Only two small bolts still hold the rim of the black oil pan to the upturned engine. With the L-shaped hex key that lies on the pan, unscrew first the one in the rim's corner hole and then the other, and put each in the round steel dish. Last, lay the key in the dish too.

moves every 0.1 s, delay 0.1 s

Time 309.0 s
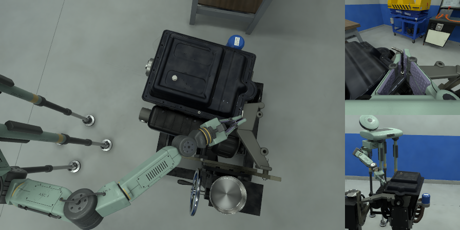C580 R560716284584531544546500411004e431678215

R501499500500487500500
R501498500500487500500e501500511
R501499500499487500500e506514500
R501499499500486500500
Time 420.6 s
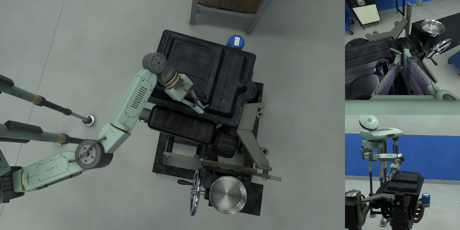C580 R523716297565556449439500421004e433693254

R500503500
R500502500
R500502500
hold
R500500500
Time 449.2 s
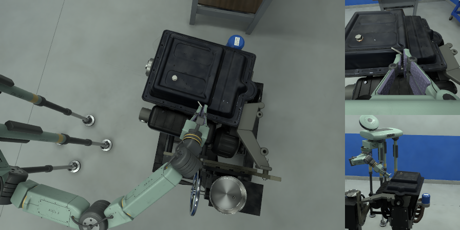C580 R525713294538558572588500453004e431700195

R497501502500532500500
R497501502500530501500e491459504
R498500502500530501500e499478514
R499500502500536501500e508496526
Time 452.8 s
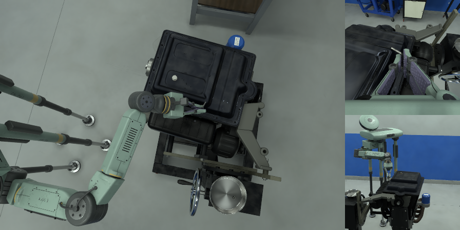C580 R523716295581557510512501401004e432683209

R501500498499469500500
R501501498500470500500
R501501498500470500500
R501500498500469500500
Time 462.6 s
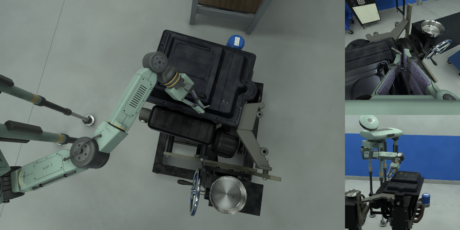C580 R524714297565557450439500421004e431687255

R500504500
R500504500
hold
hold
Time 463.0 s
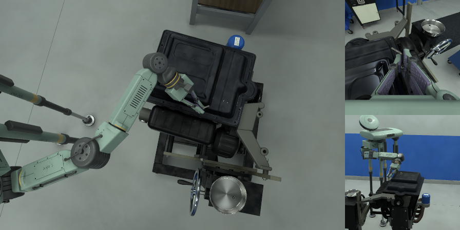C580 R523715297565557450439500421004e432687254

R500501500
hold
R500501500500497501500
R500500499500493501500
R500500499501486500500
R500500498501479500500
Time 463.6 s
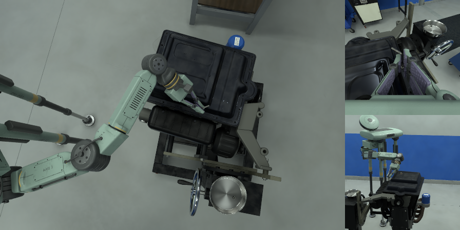C580 R523715297568557455445500417004e433685246

R500500498500475500500e503486445
R500500498500472500500
R500500498500470500500
R500500498500469501500
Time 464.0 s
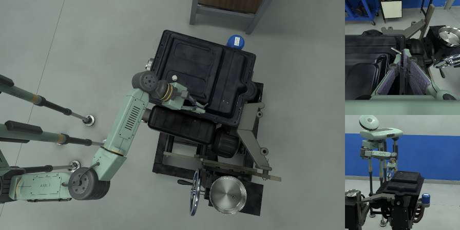C580 R523715296580557484480500402004e433681222

R500500498499469500500
R500500498499469500500
R501500498500470500500
R501500498500469501500
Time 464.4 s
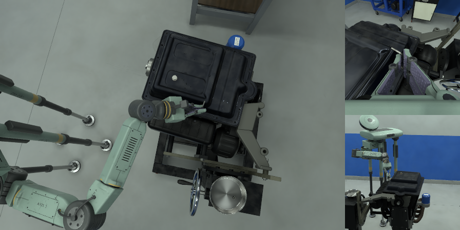C580 R523715295579557521526500403004e430684201

R501500498500469500500
R501500498500470500500
R502500498500470500500
R502499498500470499500
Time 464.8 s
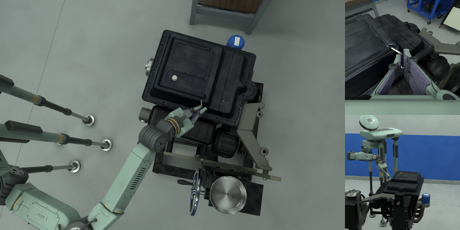C580 R524715294561558554565501424004e429694192

R503499499500470499500
R503499499500470499500
R503499499500471498500
R503500500500473498500
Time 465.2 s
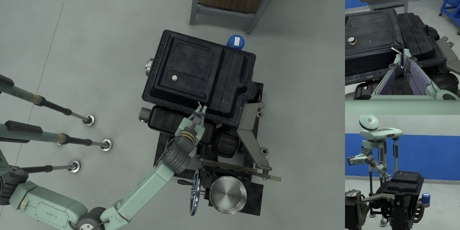C580 R525715293531558575592502460004e434706201

R502500500500478498500
R502500501500483498500
R501497501500490499500
R500492501499496499500
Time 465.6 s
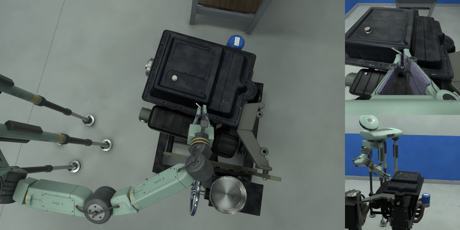C580 R525715293508557582599501490004e437703217

R500490500499505499500
R499494500499515499500
R499499499500523500500
R497499500500528500500
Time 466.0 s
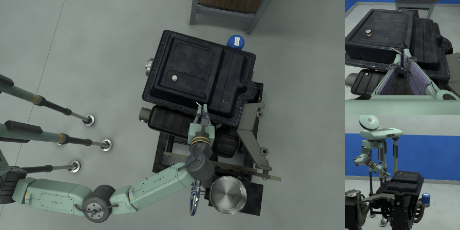C580 R525712293519558579597500477004e435704205

R496499501500532500500
R496500502500533500500
R497501502500531500500
R497501502500530501500
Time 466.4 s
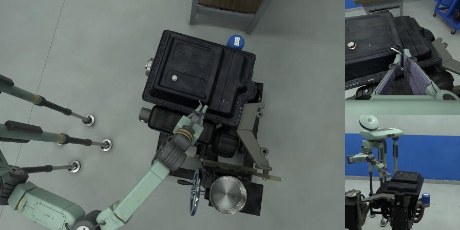C580 R524712294553558562577500436004e429691192

R497500502500530501500e496470512
R498500503500533501500e507494523
R500501504500542500500e513497542
R501500504500551500500
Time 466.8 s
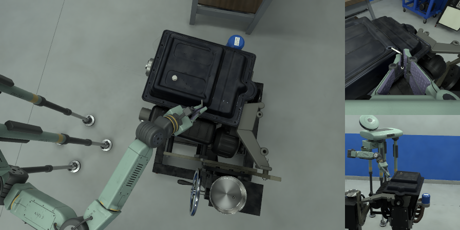C580 R523713295574559532540500408004e430684202

R500497504500555499500
R500497504500553499500
R499499503500546500500
R498501503500537500500
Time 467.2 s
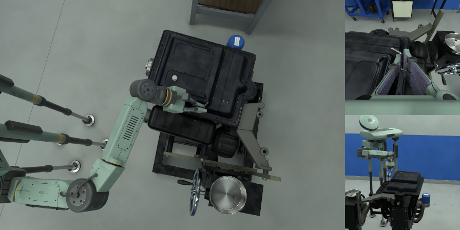C580 R524712296577557473467500406004e433682238

R498502502499525500500
R498503501499514501500
R499503500500506501500
hold
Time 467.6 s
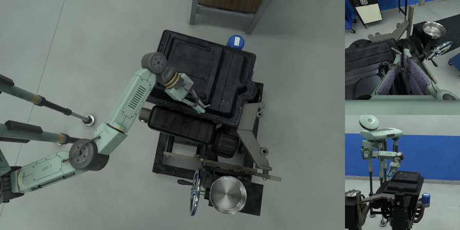C580 R524712297565557450439500421004e431686255

hold
hold
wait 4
R500503499
R499505499
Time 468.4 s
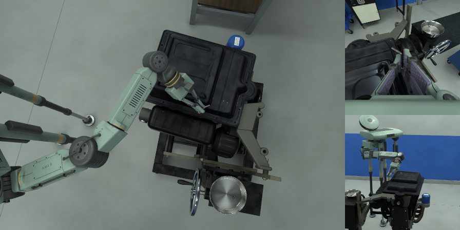C580 R523713297565557450439500421004e431686255

R500505499
R500504500
R500503500
R500504500
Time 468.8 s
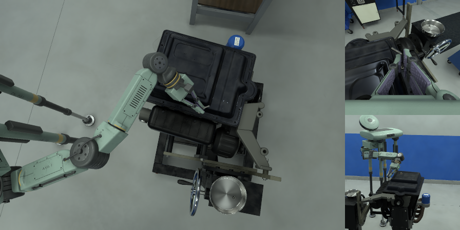C580 R523715297565557450439500421004e431687254

R500502500500496500500
R499501499500491500500
R500501498500484500500
R500500498500478500500
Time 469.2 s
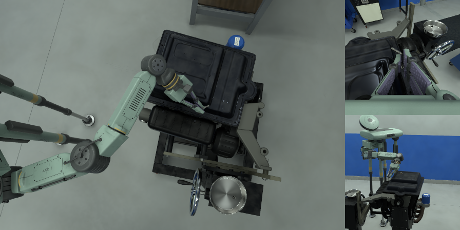C580 R523715297570557456446500416004e433685245

R500500497500473501500
R500500497500471501500
R500501497500470500500
R500501498499470500500
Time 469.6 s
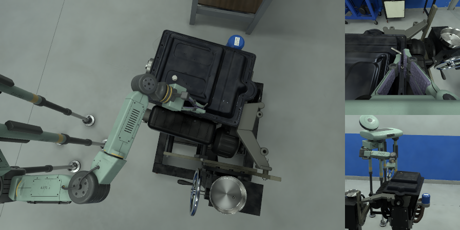C580 R523715296581557487483501401004e433682220

R500501498499469500500
R501501497499469501500
R501501497500468501500
R501501497500468501500
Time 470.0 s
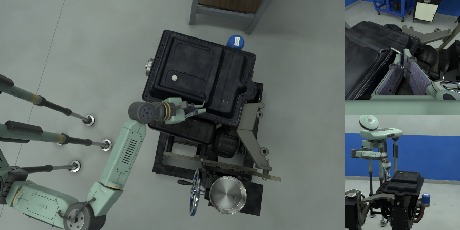C580 R523715295579557523528500404004e430685200

R501501498499469500500
R502501498499470500500
R502500498500470500500
R503500498500469500500
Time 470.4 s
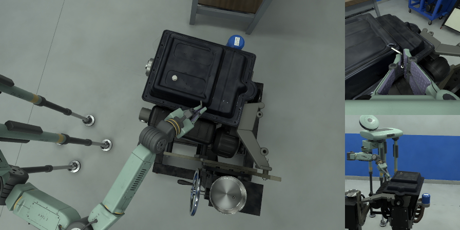C580 R523715294560558555567500426004e429695191

R504500498500469500500
R504500499500470499500
R504500499501471499500
R503500499501474499500
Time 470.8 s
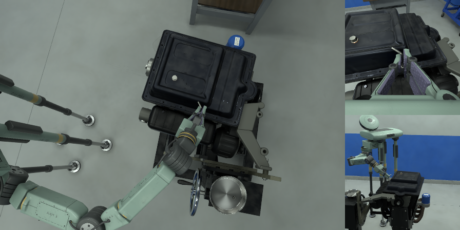C580 R525715293529558576593501464004e434706202

R502500500500480498500
R502500501500485498500
R501496501500492499500
R501492501500499500500
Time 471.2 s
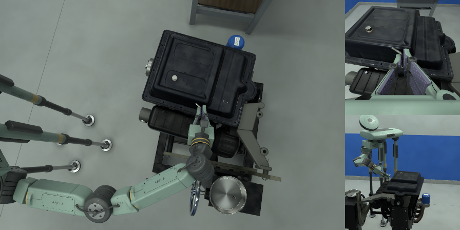C580 R525715293507557582600501491004e437703217

R500491500500509499500
R500495499500517500500
R499499499500524500500
R498499501500530500500
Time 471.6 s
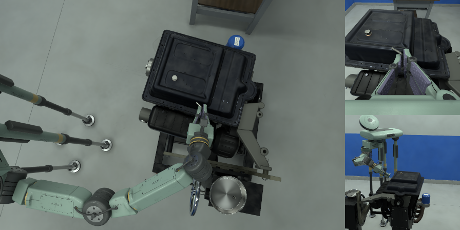C580 R525712293521557579597500475004e435704203

R496499502500533500500e483473460
R496500501500532500500e484457476
R497501501500531500500e486452491
R497501502500531500500e491461504
